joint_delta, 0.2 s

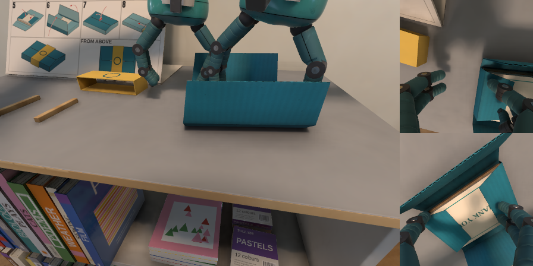R joints 119 49 -81 116 83 -77 25, 455 -9 97, 12 11 -99, 35 92 15, 111, tips 0 -69 144, 12 59 146, -12 59 147. L joints 117 58 -82 104 -87 86 -7, 501 123 91, -4 7 -100, 19 -98 -8, 66, tips 0 42 141, 12 -41 142, -12 -40 142. Torso joints 298. Base. Head 11 32. Camera 173 17 190, 84 16 -52, 19 -98 0

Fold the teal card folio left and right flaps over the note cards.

R500497496521490511382492t500509502i500500500m500500500 L507487483490483501384503t500503501i500500500m500500500 T501 B500500500
